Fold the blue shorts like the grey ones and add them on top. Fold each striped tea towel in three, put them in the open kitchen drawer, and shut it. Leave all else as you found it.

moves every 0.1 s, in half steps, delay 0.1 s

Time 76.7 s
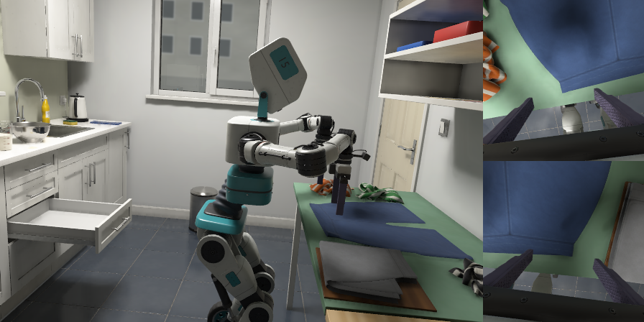C512 R597611595500600500488500401128e556555533 L598607684500600500489500401128e592549758

hold
R501494489 L503494503
R500484473499500498500 L511486509499500498500
R501472454499500496500 L520474517498500494500
R503462437499500496500 L525466522500500492500
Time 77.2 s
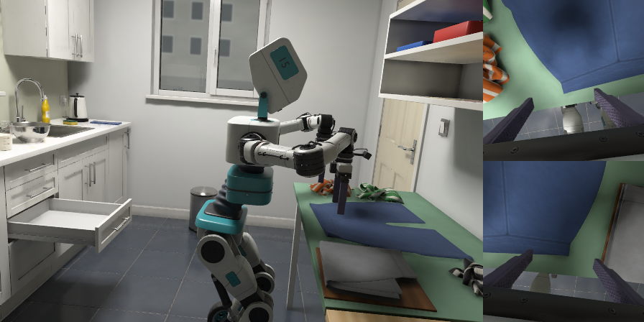C512 R598608590501600500489500401128e552555531 L600604686502600499489500401128e591548760

R504456428501500496500 L528462525500500492500
R505456424498500494500 L529462527500500494500
R506454426498500494500 L529462527500500492500
R504456428498500494500 L531460527500500492500
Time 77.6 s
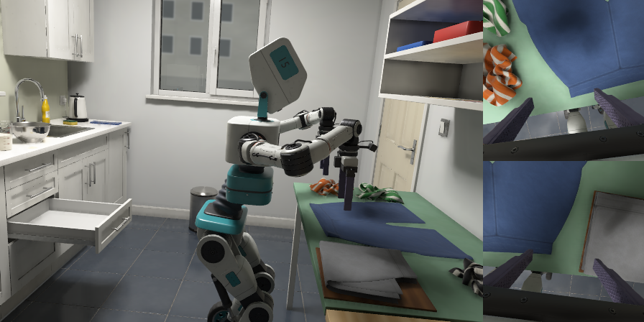C512 R599598574505600500489501401128e542554526 L606596692508600499489500401128e587546764

R504456426 L531460527500500492500
R504456426499500496500 L529462527500500492500
R506456426498500494500 L531462527500500492500
R504456426496500495500 L530460525500500492500
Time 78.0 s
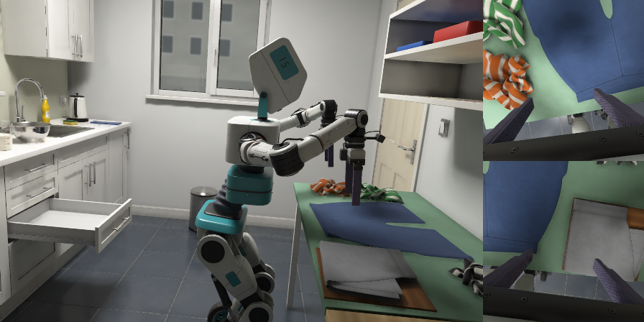C512 R600588557509600500489501401128e535553524 L613587697514599498488500401128e584544767

R504456426496500495500 L530460525500500492500
R504456426498502494500e482488497 L529462527500500492500e482482511
R504460434 L526466524500498494500e481474512
R504470449499500496500 L520474517499498496500e484478509
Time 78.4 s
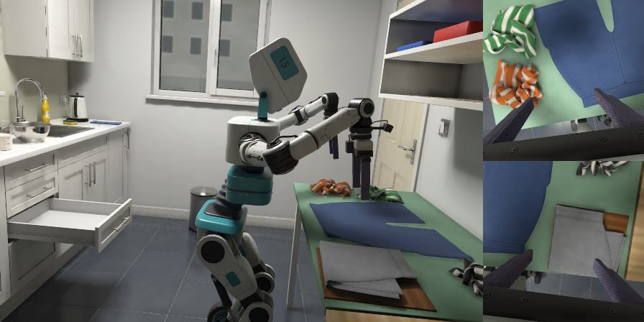C512 R600579542512599499488501401128e531551523 L619578703519598498489500401128e581540770

R503482468 L513484511499500496500
hold
hold
hold
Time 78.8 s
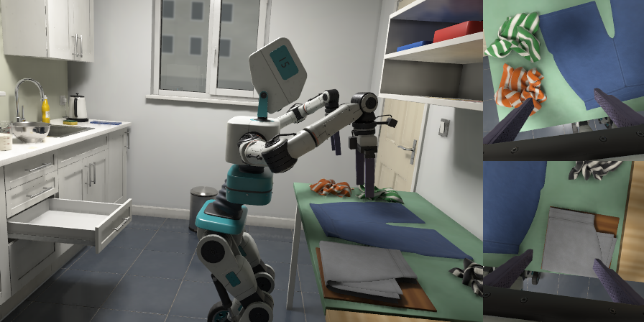C512 R601576538514599499489501401128e531551523 L620576704521598497489500401128e580539770

R501502504498500501497 L500502500500500500497
R498506521 L507506502
R492512546500500500491 L516512504501498502491
R489518572501498502500 L524520504
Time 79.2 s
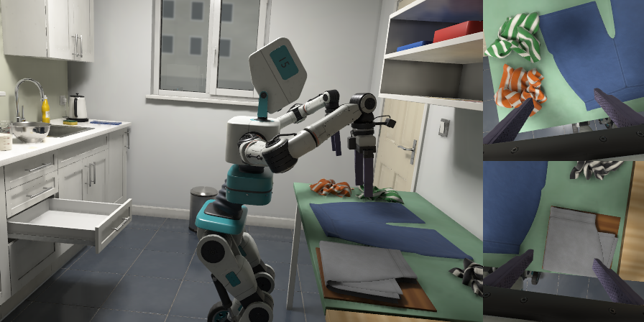C512 R600578543514599498489500401119e531551523 L622578705520598498489500401128e580539770

R488524587501498504494 L530524504500498500485
R488526595501498504500 L533526505500498500500
R487524598501498502494 L533524505500498500494
R484524596502496501500e531490512 L535524505501498502500
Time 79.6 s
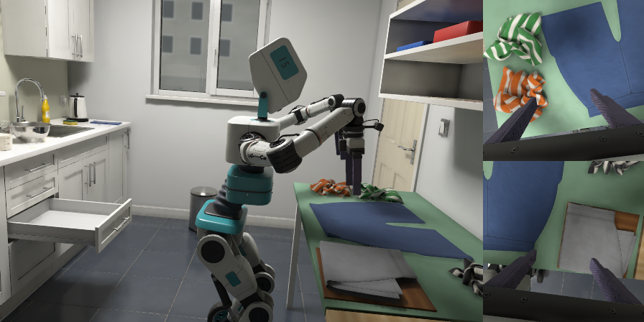C512 R597583563512599498490499400107e536551524 L629583706519598498491500400107e582542769

R484526596503496503494e533486513 L535524507501496502494
R486526596 L533526505
R486524596501498504494 L533526505500498500494
R486524596 L533526505500498500500
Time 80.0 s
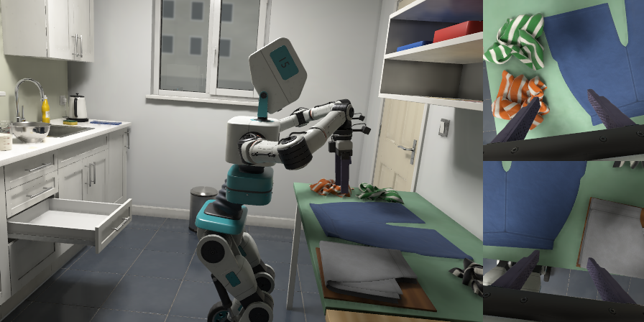C512 R594589583510599498492499400095e545548528 L636589707518598498493500400095e584544768

R487526598503496503494 L533524505500496500494
R486526596503496503500 L533524505
R486524596501498504494 L533524505500498500494
R486524596501498504500e566484554 L533524505500498500500
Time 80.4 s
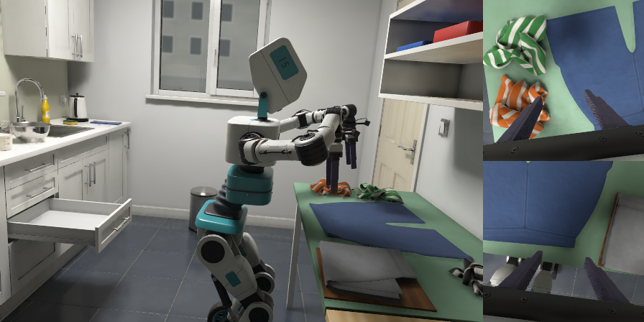C512 R591594604508600499494499400083e560546537 L643594708517598499495500400083e586547766

R486526596502498501494e561484559 L533526505500498500494
R486524596502498501500e560488564 L533526505500496500500
R486524596503496503494e560494572 L533524505501496502494
R488524595e558498577 L533524505
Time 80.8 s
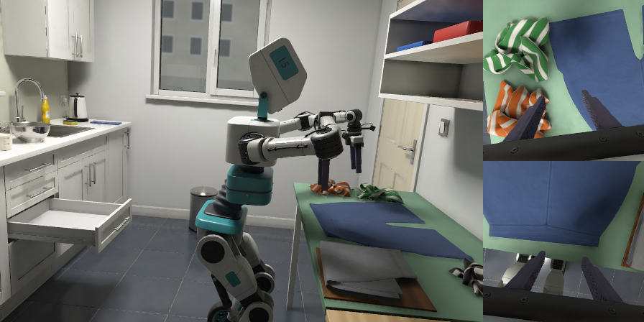C512 R587600625505600499496499400071e574543552 L651600709516599499497500400071e589549763

R488526595501498502494e553496583 L533526505500498500494
R484526596501498502500 L533526505500498500500
R486524596502498501494 L533526505500498500494
R486524596503496503500 L533524505500498500500
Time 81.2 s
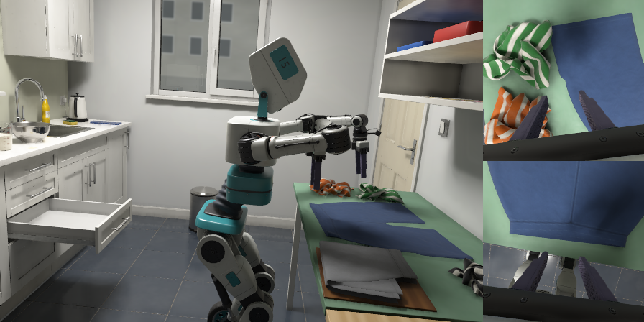C512 R584605646504600499497499400059e584542572 L658605710515599500499500400059e592551760

R485524594501496504494 L533524505500496500494
R486526596 L533524505
R486526596502498501494 L533524505500498500494
R486524596503498503500 L533524505e514504477
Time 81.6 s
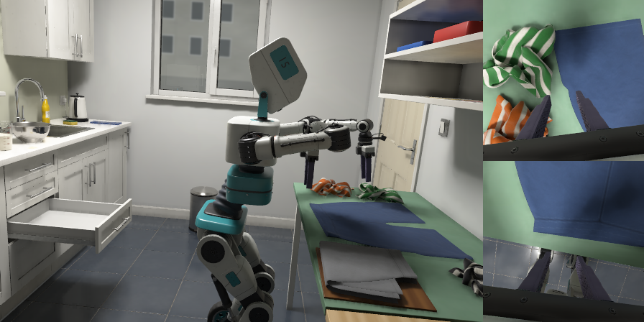C512 R581611667502600499499499400047e589545593 L665611712515599500501500400047e595553755

R487522593502498501497 L532524503500498500497e512504478
R489520576502498501500 L526520505500496500500e511504480
R491516557 L520516505
R496508530
